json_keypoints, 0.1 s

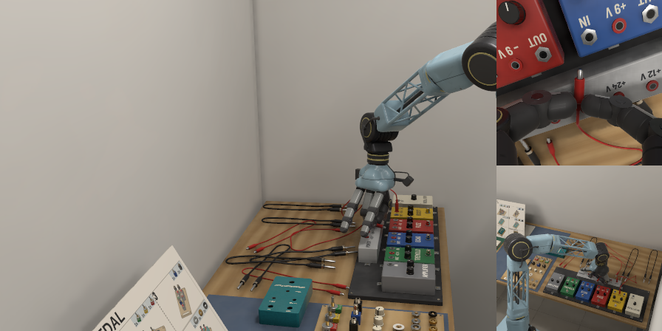R 629 -155 65, 2 8 -100, 23 97 9, 4, tips 0 -15 158, 30 125 157, 0 12 160, -30 124 157. Base. Camera 241 1500 722, 41 -87 -27, -91 -41 -5
{"arm": {"points": [626.1, -164.6, 184.3, 625.9, -166.1, 63.7, 631.3, -143.2, 65.7], "thumb": [0.0, -14.8, 158.2], "index": [30.3, 125.0, 156.7], "middle": [0.0, 12.1, 160.1], "ring": [-30.3, 124.1, 157.1]}, "base": [0.0, 0.0, 0.000]}

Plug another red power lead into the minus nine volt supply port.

{"arm": {"points": [626.2, -164.5, 184.2, 626.5, -164.4, 63.8, 631.0, -145.0, 65.5], "thumb": [0.0, -9.8, 158.2], "index": [30.3, 124.9, 156.8], "middle": [0.0, 7.2, 160.1], "ring": [-30.3, 124.2, 157.0]}}
